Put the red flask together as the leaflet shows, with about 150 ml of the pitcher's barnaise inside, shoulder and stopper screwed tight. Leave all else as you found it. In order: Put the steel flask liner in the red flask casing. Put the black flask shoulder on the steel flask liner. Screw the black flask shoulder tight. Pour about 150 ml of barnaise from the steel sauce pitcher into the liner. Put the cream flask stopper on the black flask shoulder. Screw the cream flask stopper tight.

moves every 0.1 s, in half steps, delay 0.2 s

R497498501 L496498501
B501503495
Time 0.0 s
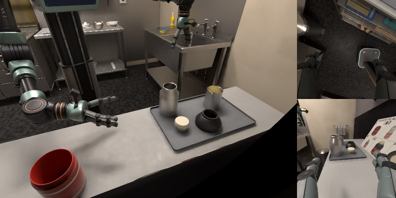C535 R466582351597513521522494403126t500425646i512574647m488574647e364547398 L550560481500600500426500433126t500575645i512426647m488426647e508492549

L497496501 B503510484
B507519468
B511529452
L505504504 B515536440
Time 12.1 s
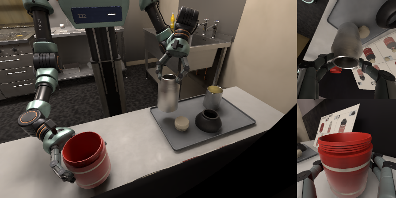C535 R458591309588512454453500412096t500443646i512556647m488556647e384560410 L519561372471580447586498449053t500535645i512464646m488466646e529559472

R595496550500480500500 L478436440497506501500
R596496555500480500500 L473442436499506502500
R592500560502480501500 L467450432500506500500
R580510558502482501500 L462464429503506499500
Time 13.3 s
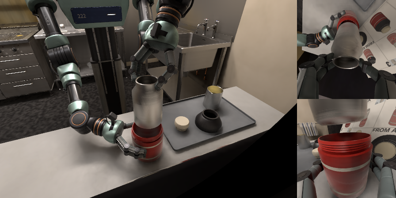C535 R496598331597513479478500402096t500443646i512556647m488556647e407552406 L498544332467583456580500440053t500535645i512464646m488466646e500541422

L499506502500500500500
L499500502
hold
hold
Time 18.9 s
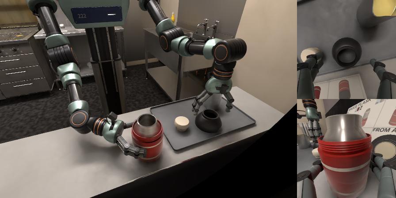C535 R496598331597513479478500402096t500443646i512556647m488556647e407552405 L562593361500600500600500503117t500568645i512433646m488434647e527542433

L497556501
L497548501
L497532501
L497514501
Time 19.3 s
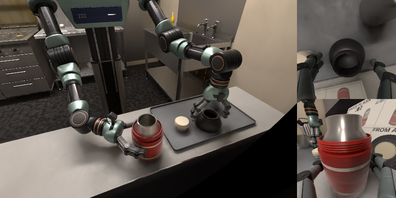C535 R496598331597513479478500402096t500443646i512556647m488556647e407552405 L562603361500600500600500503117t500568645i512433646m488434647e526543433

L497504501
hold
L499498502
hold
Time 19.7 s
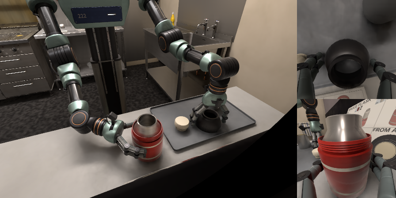C535 R496598331597513479478500402096t500443646i512556647m488556647e407552405 L562607361500600499600500503117t500568645i512433646m488434647e526543433

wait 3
Lt500490500i500509500m500507499
Lt500486500i500512500m500511499
Li500512500m500511500
Lt500497500i500501500m500505500
Lt500493503i500509502m500509502
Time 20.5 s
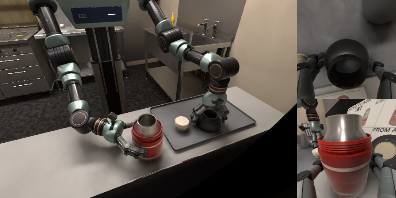C535 R496598331597513479478500402096t500443646i512556647m488556647e407552405 L562607361500600499600500503103t500560645i512440647m488440647e526543433

Lt500478503i500520502m500519502
Lt500465500i500529501m500528501
Li500527500m500526500
L498486499500498500500t500463497i500529499m500528499
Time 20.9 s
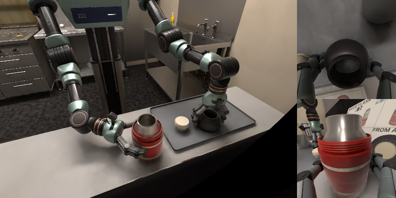C535 R496598331597513479478500402096t500443646i512556647m488556647e407552405 L562607361500600499600500503098t500559646i512444647m488444647e526543433

L497460495499496502500
L492432479499488502500
L483418455501476504500
L464418436501466504500
L445426429503464505500
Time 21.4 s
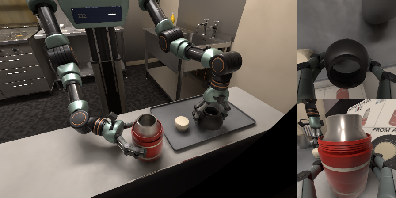C535 R496598331597513479478500402096t500443646i512556647m488556647e407552405 L562600359500600499600500507098t500558646i512444647m488444647e526541432

L430434433503464503500
L424438437501466503500
L419442444499468502500
L416442449502468501500
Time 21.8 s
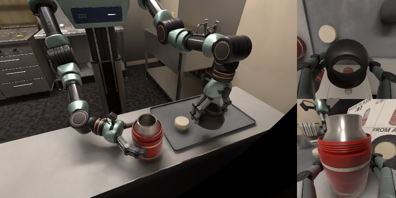C535 R496598331597513479478500402096t500443646i512556647m488556647e407552405 L552585345497600500595503532098t500558646i512444647m488444647e522528419

L410442454502468501500
L406440459502470501500
L401448469503470499500
L394456478501470496500
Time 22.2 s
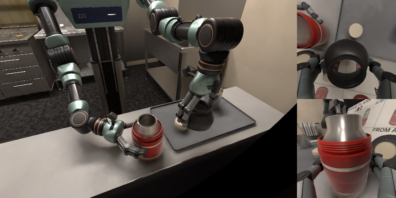C535 R496598331597513479478500402096t500443646i512556647m488556647e407552406 L534574334496600500585503553098t500558646i512444647m488444647e513518410

L387474490501470496500
L386492502499472496500
L399512511499476496500
L429530512499484496500
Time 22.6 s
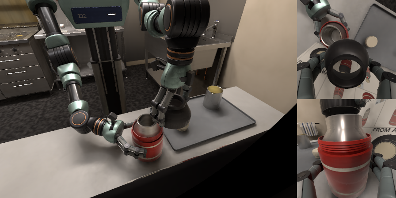C535 R496598331597513479478500402096t500443646i512556647m488556647e407552406 L513565328498600501572501570098t500558646i512444647m488444647e502515406

L461542510499490497500
L485546506
L499536504
L501522503
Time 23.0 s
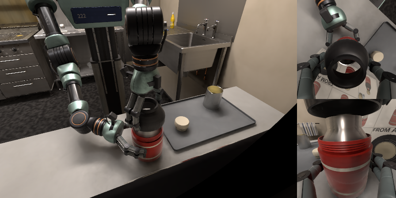C535 R496598331597513479478500402096t500443646i512556647m488556647e407552405 L497571330501600500562500579098t500558646i512444647m488444647e491523409

L501510504
L499504504
hold
hold
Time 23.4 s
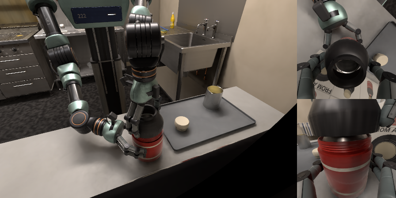C535 R496598331597513479478500402096t500443646i512556647m488556647e407552406 L497577330501600500561500579098t500558646i512444647m488444647e491524410

hold
hold
hold
L503498505
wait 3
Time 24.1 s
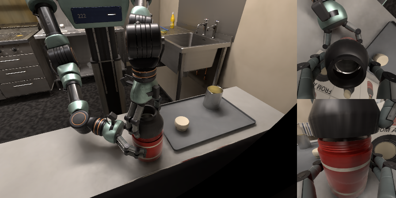C535 R496598331597513479478500402096t500443646i512556647m488556647e407552405 L497577330501600500562500579098t500558646i512444647m488444647e491524410

L501508504
L500518506501500498500
L500520506
L499514504
L501508503
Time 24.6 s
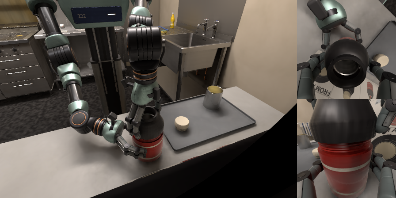C535 R496598331597513479478500402096t500443646i512556647m488556647e407552405 L498579331501600500561499579098t500558646i512444647m488444647e491525410

L501504504500504500500
L501502504500528500500
L501502503500558500500
L501502503500586500500
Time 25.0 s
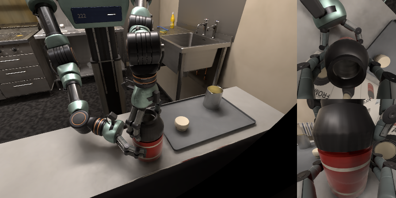C535 R496598331597513479478500402096t500443646i512556647m488556647e407552405 L498581330501600500562499578098t500558646i512444647m488444647e491525410

L501502503500602500500
L501502503500612500500
L499502502500614500500
L499500502500614500500
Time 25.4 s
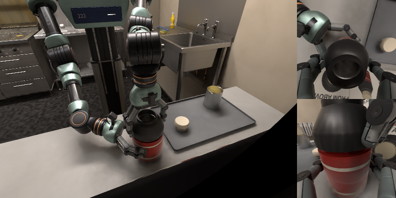C535 R496598331597513479478500402096t500443646i512556647m488556647e407552405 L498581330501600499593499536098t500558646i512444647m488444647e491526410

L499500502500614500500
L499500502500614500500
L499500502500610500500
L499500502500596500500
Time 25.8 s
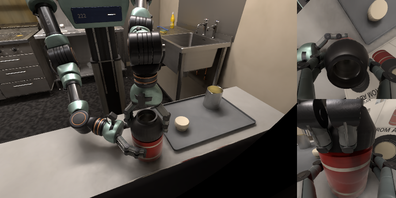C535 R496598331597513479478500402096t500443646i512556647m488556647e407552405 L498581330500600499591499458098t500558646i512444647m488444647e491526411

L499500502500576500500
L499498502500546500500
hold
hold
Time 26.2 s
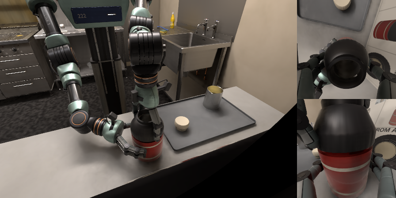C535 R496598331597513479478500402096t500443646i512556647m488556647e407552405 L498581330500600499544499410098t500558646i512444647m488443647e491526411

Lt500465498m500530499
L499500502t500474500i500523500m500522500
Lt500491501i500508501m500508501
Lt500501500i500499500m500499500
L499498502500502500500t500502500i500498500m500498500
Lt500503500i500497500m500497500
Lt500504500i500497500m500497500
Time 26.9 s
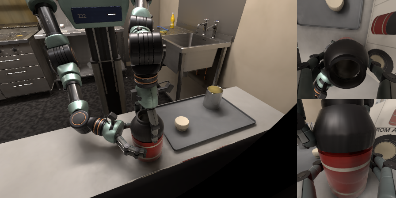C535 R496598331597513479478500402096t500443646i512556647m488556647e407552405 L498581330500600499536499407099t500559646i512442647m488442647e491526410

L499498504500496500500t500506500i500494500m500495500
L499498504500472500500t500503500i500497500m500497500
L499500504500442500500
L499500504500414500500
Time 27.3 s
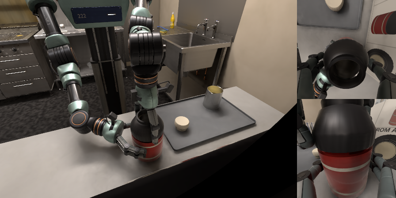C535 R496598331597513479478500402096t500443646i512556647m488556647e407552405 L498581330500600499537499407109t500564646i512438647m488438647e491526410

L499498504500398500500
L499498504500392500500
L499498504500390500500
L499498504500388500500
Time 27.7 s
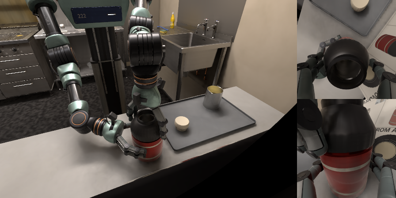C535 R496598331597513479478500402096t500443646i512556647m488556647e407552405 L497581330500600499580499440112t500565646i512436647m488436647e491526410

L499496504500386500500
L499498502500386500500
L499498502500388500500
L501498504498390499500
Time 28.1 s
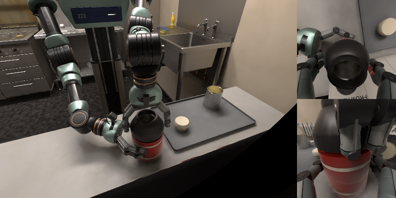C535 R496598331597513479478500402096t500443646i512556647m488556647e407552405 L497581330501600500600499505112t500565646i512436647m488436647e491526410

L501498504498390499500
L499498504500390500500
L499498502500386500500
L501498503500388500500
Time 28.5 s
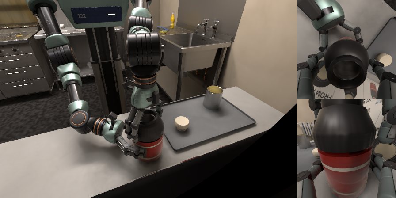C535 R496598331597513479478500402096t500443646i512556647m488556647e407552406 L497581331501600500558500581112t500565646i512436647m488436647e491526410

L501498504500388500500
L499496504500388500500
L499498504498388499500
L499498502498388499500
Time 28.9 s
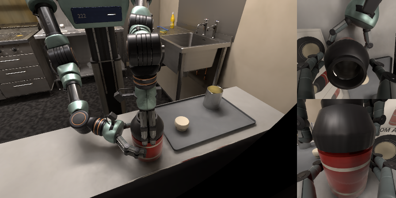C535 R496598331597513479478500402096t500443646i512556647m488556647e407552405 L497581330501600501481499598112t500565646i512436647m488436647e491524410

L499498504499388502500
L499498502500390500500
L501498504500388500500
L499498504498388499500
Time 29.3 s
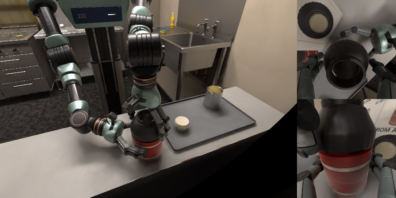C535 R496598331597513479478500402096t500443646i512556647m488556647e407552405 L497581330500600501416499555112t500565646i512436647m488436647e491524410

L499498504498386499500
L499498504500388500500
L499498502500388500500
L501498503500388500500
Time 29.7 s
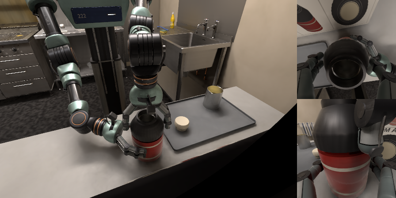C535 R496598331597513479478500402096t500443646i512556647m488556647e407552406 L497581330500600500402500478112t500565646i512436647m488436647e491525410

L499498504500392500500
L499498504500404500500
L499498504500422500500
L499498502500454500500
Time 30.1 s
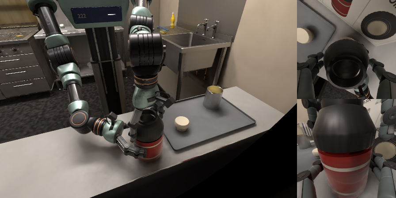C535 R496598331597513479478500402096t500443646i512556647m488556647e407552405 L497581330499600500447500415112t500565646i512436647m488436647e491525410

hold
hold
L501496504
hold
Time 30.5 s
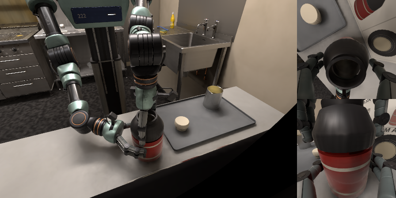C535 R496598331597513479478500402096t500443646i512556647m488556647e407552405 L497581330499600500482500402112t500565646i512436647m488436647e491525410

hold
Lt500495500i500503500m500504500
Lt500488500i500511500m500511500
Li500511500m500511500
Lt500494501i500504501m500504501
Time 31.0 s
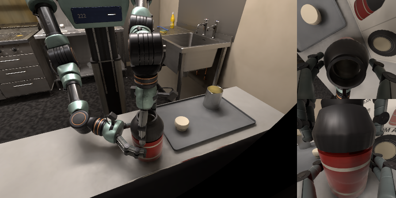C535 R496598331597513479478500402096t500443646i512556647m488556647e407552405 L497581330499600500481500402110t500564646i512437647m488437647e491525410

Lt500481502i500512502m500512502
L499498504500506500500t500467500i500523502m500523502
L499500504500530500500t500465498i500525501m500526501
L499500504500558500500t500463496i500528499m500528499
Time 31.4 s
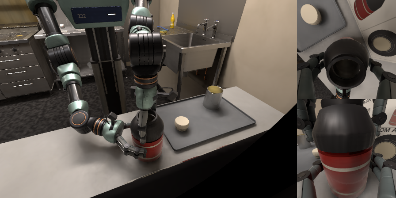C535 R496598331597513479478500402096t500443646i512556647m488556647e407552405 L497581330499600500481500402099t500558646i512442647m488442647e491525410

L499500504500586500500
L499500504500602500500
L501500504500610500500
L501500504500612500500
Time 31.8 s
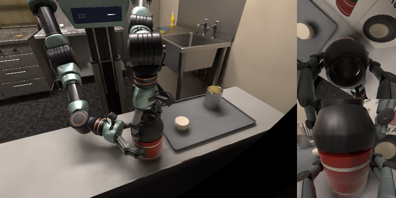C535 R496598331597513479478500402096t500443646i512556647m488556647e407552405 L497581330499600500447500415097t500557646i512442647m488443647e491525410

L501500504500610500500
Rt500534497i500470499m500470499 L501498504500614500500
L501498504500612500500
L501500504500612500500
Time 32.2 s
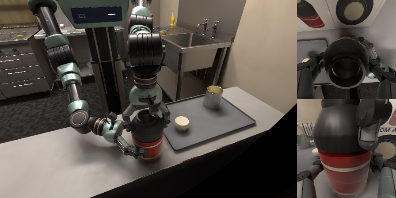C535 R496598331597513479478500402096t500443646i512556647m488556647e407552405 L497581331500600501401500488097t500557646i512442647m488443647e491525410

L501500504500614500500
L501500504500612500500
L501500504500610500500
L499500504500612500500
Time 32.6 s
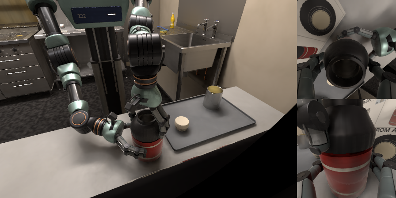C535 R496598331597513479478500402096t500442646i512556647m488556647e407552405 L497582331500600501422500563097t500557646i512442647m488443647e491525410

L499498502500610500500
L499498502500610500500
L499500502500610500500
L499500502500612500500
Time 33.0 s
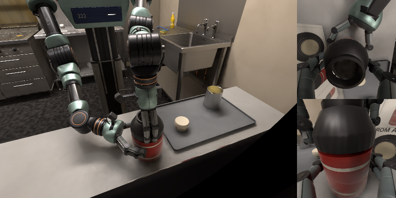C535 R496598331597513479478500402096t500442646i512556647m488556647e407552406 L498582331501600500491500600097t500557646i512442647m488442647e491526410

L499498502500612500500
L499498504500612500500
L499498504500612500500
L499498504500612500500
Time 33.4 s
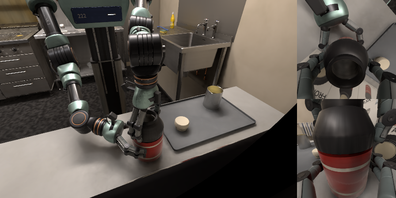C535 R496598331597513479478500402096t500442646i512556647m488556647e407552406 L498582331501600500565500576097t500557646i512442647m488442647e491526410

L499498504500612500500
L499500504500612500500
L497500503500612500500
L499498504500612500500
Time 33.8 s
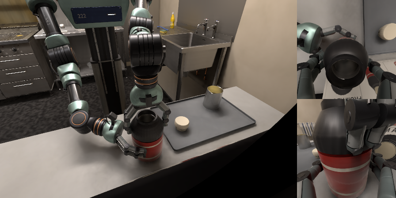C535 R496598331597513479478500402096t500442646i512556647m488556647e407552406 L498582330500600499600500507097t500557646i512442647m488442647e491526411

L499498504500614500500
L499498504501610498500
L499498504501598498500
L499498504500576500500
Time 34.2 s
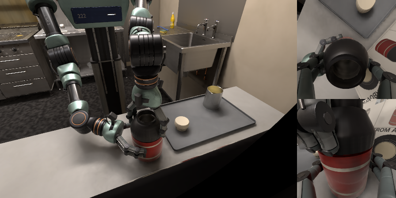C535 R496598331597513479478500402096t500442646i512556647m488556647e407552406 L498582330500600499574500433097t500557646i512442647m488443647e491526411

L499498504500546500500
L501498504500518500500
hold
hold
